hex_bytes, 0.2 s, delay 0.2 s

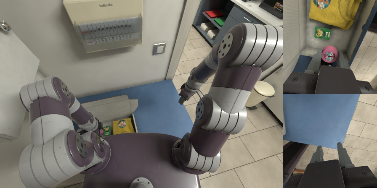R 253 627 349, 0 100 0, 80 0 60, 40. L -266 770 200, 0 100 0, 26 0 -97, 42. Base. Head 0 58. Camera 915, 0 85 53, 100 0 0

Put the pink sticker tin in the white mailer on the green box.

7FA8007FF80080080091B7E08879498008008009CD800800800800800
